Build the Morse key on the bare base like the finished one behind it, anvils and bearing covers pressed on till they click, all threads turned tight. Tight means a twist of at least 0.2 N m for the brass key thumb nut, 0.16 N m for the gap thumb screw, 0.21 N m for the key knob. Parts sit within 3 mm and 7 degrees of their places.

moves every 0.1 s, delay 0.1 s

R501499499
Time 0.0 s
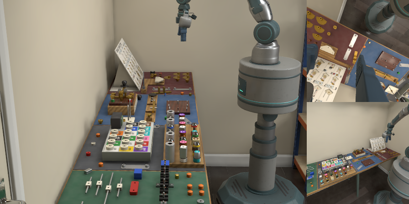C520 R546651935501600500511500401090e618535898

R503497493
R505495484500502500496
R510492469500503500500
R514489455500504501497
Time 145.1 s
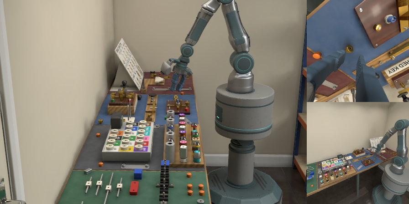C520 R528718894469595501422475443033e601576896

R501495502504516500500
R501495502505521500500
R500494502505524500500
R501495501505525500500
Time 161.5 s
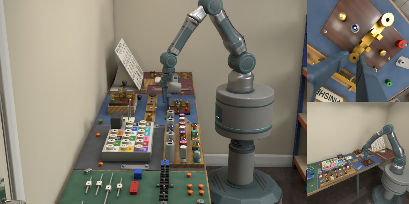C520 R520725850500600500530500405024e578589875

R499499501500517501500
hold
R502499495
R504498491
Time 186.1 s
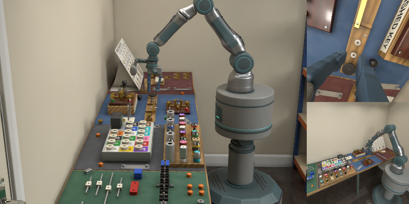C520 R495720892494600500400494504031e570591895

R501502500501501500500
hold
hold
hold
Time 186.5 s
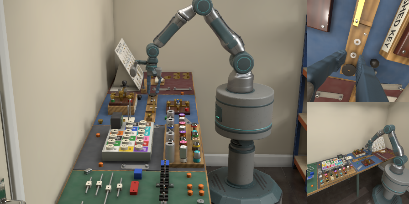C520 R495721892494600501400494505031e570591894

hold
R500505502500499501497
R499512503
R500517502499499501500
R500518501
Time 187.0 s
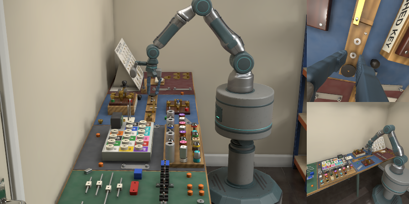C520 R494724893493600501400493504028e567593895

R501516501
R501511500
R502506500
R501501500
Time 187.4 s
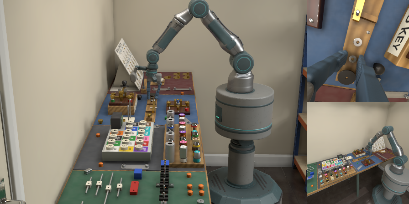C520 R494730893493600500400493504028e564596895

hold
hold
R503499500
R505499499500500500493
hold
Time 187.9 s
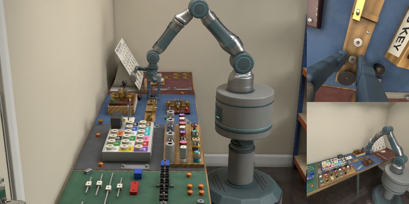C520 R495730893492600500400492504028e565595895

hold
hold
R501498500500500500497
hold
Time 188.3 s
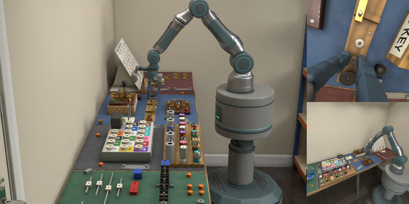C520 R495730893492600500400492504020e565595895

R501499500500500500494
hold
R500499500
hold
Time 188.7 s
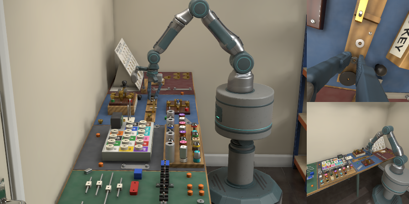C520 R495730893493600500400493504018e565595895

hold
hold
R501489500
R503478498500499500500
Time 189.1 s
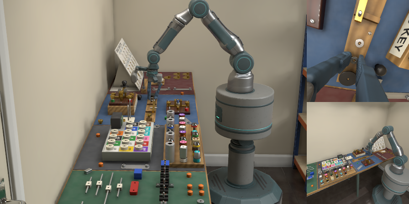C520 R495729893493600500400493504018e566595895

R510466489500493501500
R519462478500486502500
R529469465500477502500
R536481456499471502500
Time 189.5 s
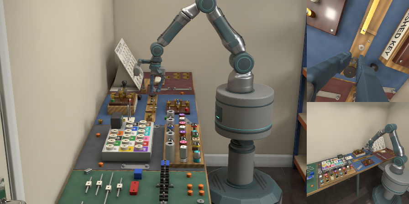C520 R502716884490599499402490484018e578586892

R540489451499468502500
R541491450498467502500
R541492450497467502500
R541492450497467502500
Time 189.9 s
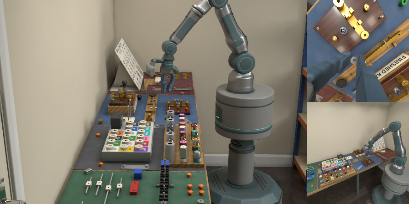C520 R518712863488599492420486441018e591580887

R542491450497467502500
R542492450496467501500
R542496450496467500500
R540503453496469500500
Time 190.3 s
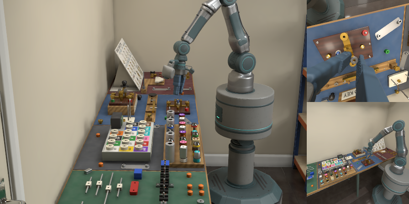C520 R535709842491598484457482412018e601577883

R530517465497477500500
R519530478497485500500
R509530490498493499500
R503521497
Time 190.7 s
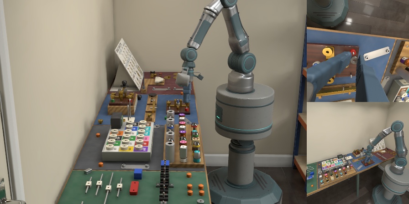C520 R544719831496598479479479404018e596580876

R501509501
hold
R501499501
hold
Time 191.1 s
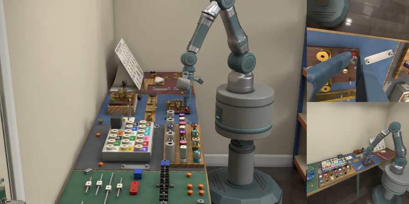C520 R544721831496598479479479405018e594581875

R500500501
R500501501
R499503502501500501500
R500504502
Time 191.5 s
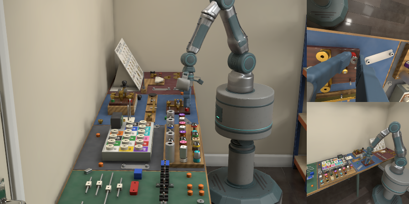C520 R544722831495598480479479404018e594581874

R500505501
R501504500
R501504501
R501503501
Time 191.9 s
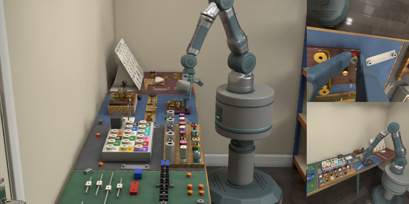C520 R544725831495598480479480404018e592582873

R500503501
hold
hold
hold
R501500501500500500510
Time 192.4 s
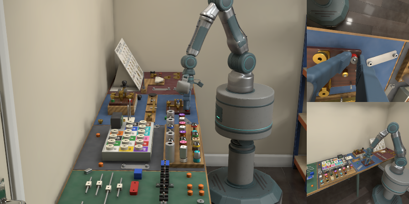C520 R544725831495598480479480404018e592583873

R501500501500500500508
hold
hold
R501498500
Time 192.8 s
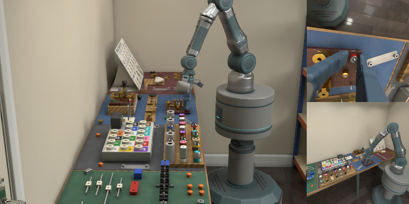C520 R544726831495598480479480404026e591583873

R500497500
R500495499
R500488499
R501478500
R501461503
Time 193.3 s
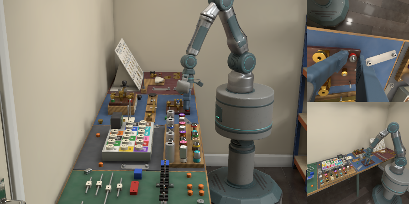C520 R543723831495598480479480404026e595581875

R499449508
R495447523500500502500
R492455538501500504500
R489470552502499505500
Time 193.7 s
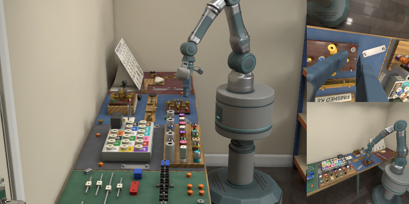C520 R543705835494598480479479404026e606576883

R486485560502499505500
R484494564502500506500
R485496565503500506500
R486496565503500507500
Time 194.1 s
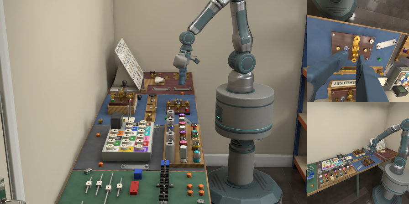C520 R536697861486597482482479404026e617573894

R485496565503500507503
R485497566503500507500
R485497566503501506500
R485497565503501506500
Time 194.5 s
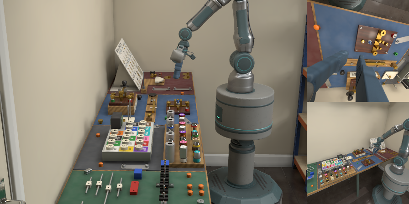C520 R531695885478596483484480403027e619573897

R485496565504500506500
R485496565504500507500
R486497565503500507500
R485497565503500507500
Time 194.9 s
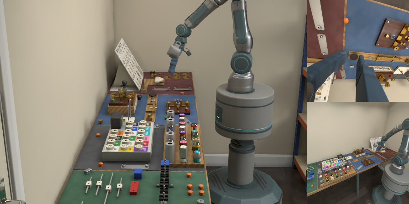C520 R524694915468594487486481403029e615573902

R485496565503501506500
R485496565503501506500
R485496565503500506503
R485496564503500507500
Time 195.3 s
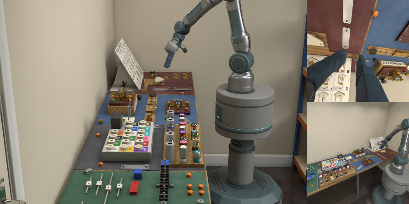C520 R519692938461591488488482402029e610575908

R485496564503501507500
R486496564503501507500
R486496564503501506500
R485495564503501506500
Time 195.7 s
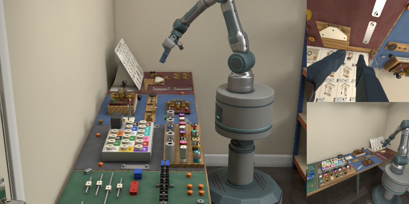C520 R512691969452587491490484402032e601580924

R485495564503500507500
R485495564502500507500
R486496563502501507500
R486502561503501507500
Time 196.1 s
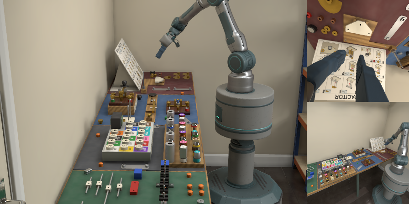C520 R506689996444583493491486401032e595588939

R487512558503500506500
R490531545502500505500
R493547530501501504500
R496552514
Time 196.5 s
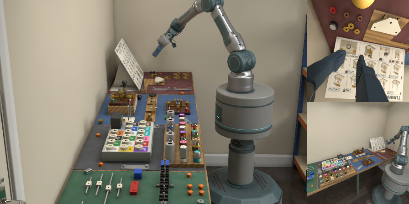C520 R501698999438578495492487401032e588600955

R499548504
R501535499
R502522499
R502510499
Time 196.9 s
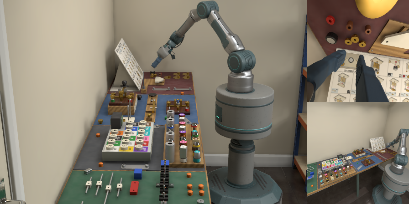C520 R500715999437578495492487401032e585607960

hold
hold
hold
hold
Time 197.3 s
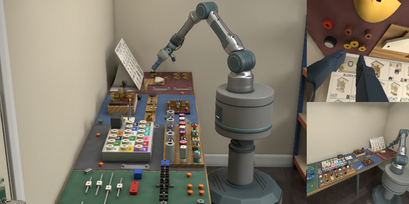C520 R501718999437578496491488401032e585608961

hold
R500498499
hold
hold
R501498499
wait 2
R502497499498500503500
R503496500496500506500
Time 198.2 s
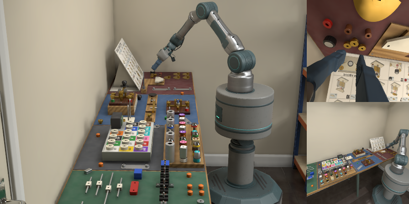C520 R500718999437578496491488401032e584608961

R504496501496500506500
R503497501496500505500
R502497500
hold
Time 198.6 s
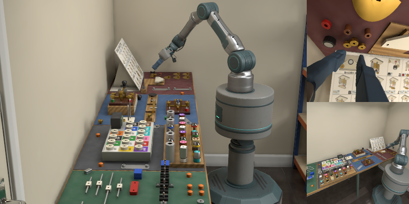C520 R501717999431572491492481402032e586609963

R501497499500500501500
R501498499
hold
R500500499500500500497
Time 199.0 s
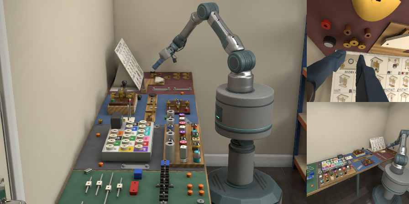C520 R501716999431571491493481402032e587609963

R500505499500500500497
R500511499
R500517500
R500519500
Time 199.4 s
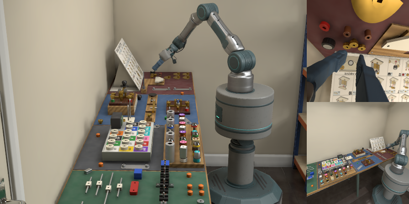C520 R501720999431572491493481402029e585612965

R501516499
R501511499501500500500
R501505500501500500497
R501500501
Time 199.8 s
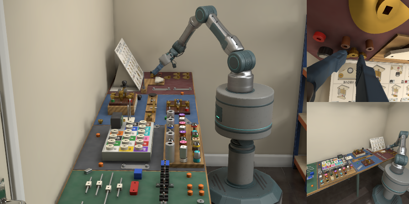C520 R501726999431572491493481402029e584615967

hold
hold
hold
R501499499500500500490
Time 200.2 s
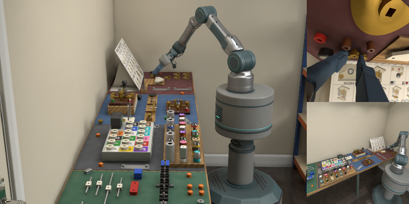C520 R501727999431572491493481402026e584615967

hold
hold
hold
R501499499500500500491
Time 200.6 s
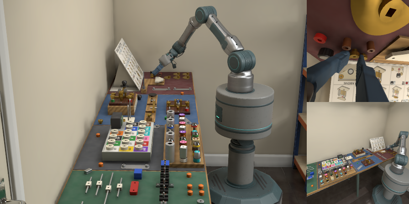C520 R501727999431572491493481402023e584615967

hold
hold
R501489499
R503480498
R510475490
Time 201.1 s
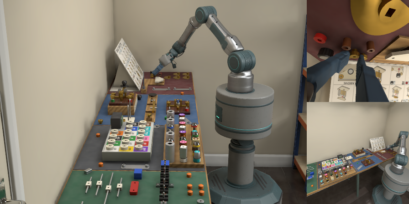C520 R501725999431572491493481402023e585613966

R519477479
R529478466
R537479458
R541480454
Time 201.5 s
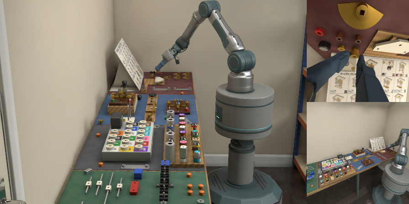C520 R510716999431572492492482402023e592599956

R542482453
R542491453
R539504455
R528522467
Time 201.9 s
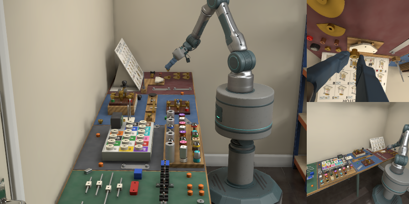C520 R525710993431572492492482402023e600589946

R516535482
R507534493
R503523498
R502509499
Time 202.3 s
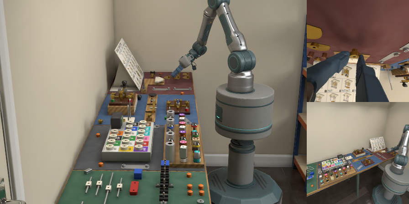C520 R532722984431572491493481402023e600592950

R501502499
hold
hold
hold
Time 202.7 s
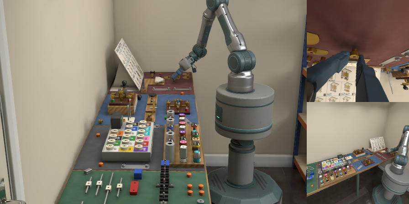C520 R533725984431572491493481402023e599593951

R501500499
R501502499
R501503499
R501503500
R501502500
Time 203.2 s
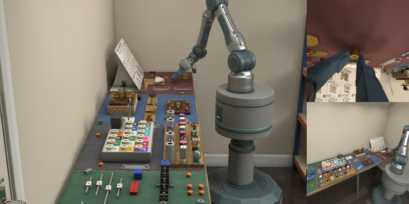C520 R533726984431572491493481402023e598594953

R501501500
R501499499
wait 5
R501499499500500500510
R501499499500500500508
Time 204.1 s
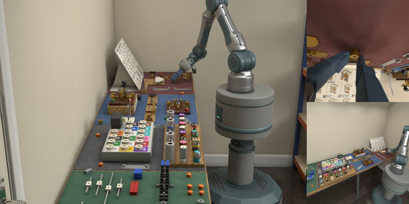C520 R533727984431572491493481402023e598594953

hold
hold
hold
R501497498
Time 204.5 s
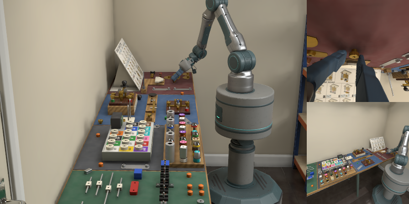C520 R533727984431572491493481402031e598594953

R501495498
R501490498500499499500
R501486498500496497500
R503488497501489490500
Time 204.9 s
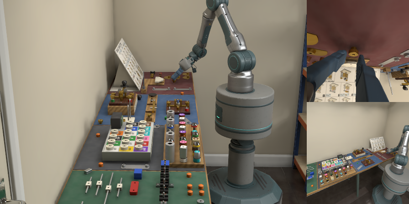C520 R533723983433573490495481402031e599592950

R505494496503482483500
R507497498507475478500
R509498499510471476503
R510497500514469476500
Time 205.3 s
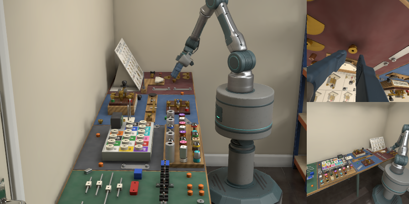C520 R535722982462590479523487404031e595591945

R509496501517469477500
R508495502518471481500
R506496502517475486500
R504497502513481491500
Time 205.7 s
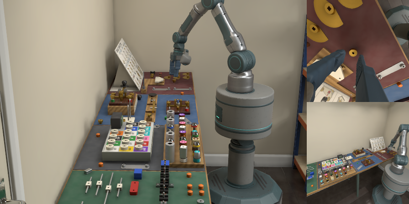C520 R538721984494600493558497419034e589590939

R503497500509487494500
R502498500
hold
R501499500500500500500
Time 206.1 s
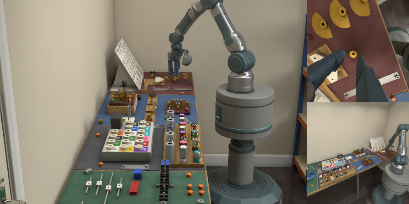C520 R538720984500600500567500426034e588589936

R501499499
R501500499
R502506499
R502512499
R502517499
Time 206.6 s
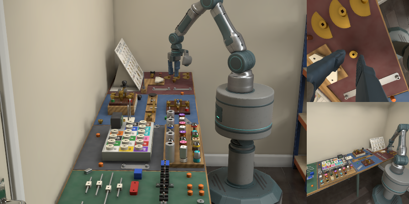C520 R538722984500600500567500426034e587590937

R501519499
R501517499
R501512500500500500495
R500506500
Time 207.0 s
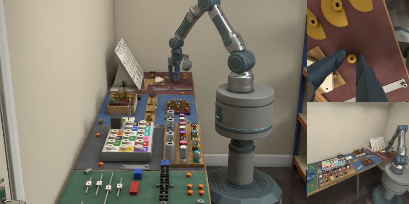C520 R538730984500600500567500426034e584594940

R499501501
R499498501
hold
hold
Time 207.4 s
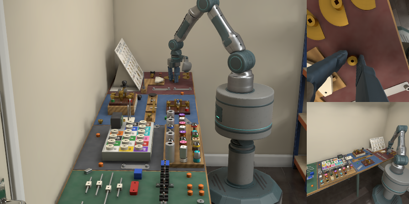C520 R538731984500600500567500426029e583594941

R501499499500500501489
hold
hold
hold
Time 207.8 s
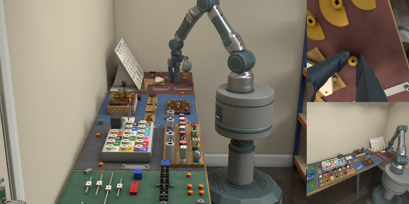C520 R538731984499600500567500426024e584594941

R501499499500500500492
hold
hold
R501488499
